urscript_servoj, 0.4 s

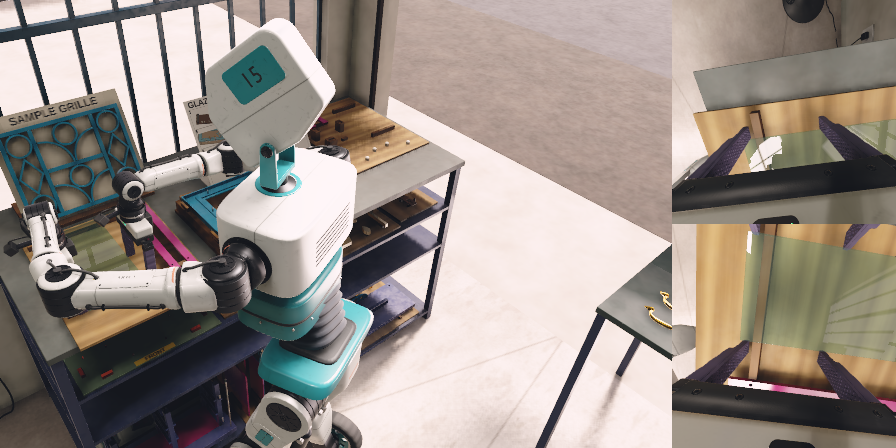R joints 78 3 -80 72 75 -93 2, 491 40 34, 2 4 -100, 91 -42 0, 127. L joints 86 31 -91 68 90 -85 -78, 571 210 35, -1 -4 -100, 91 -42 1, 127. Torso joints 369. Base. Camera -466 898 1123, 32 -72 -61, -90 -43 4
servoj([1.3579, 0.0565, -1.3967, 1.2634, 1.3170, -1.6148, 0.0421]) # right
rq_move(2) # right
servoj([1.5019, 0.5494, -1.5851, 1.1945, 1.5765, -1.4871, -1.3631]) # left
rq_move(2) # left
set_torso([0.369])
set_base([0.000, 0.000, 0.0000])

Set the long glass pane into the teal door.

servoj([1.3591, 0.0490, -1.3873, 1.2613, 1.3089, -1.5804, 0.0339]) # right
servoj([1.5007, 0.5405, -1.5711, 1.2025, 1.6116, -1.4932, -1.3766]) # left
set_base([0.000, 0.000, -0.0002])
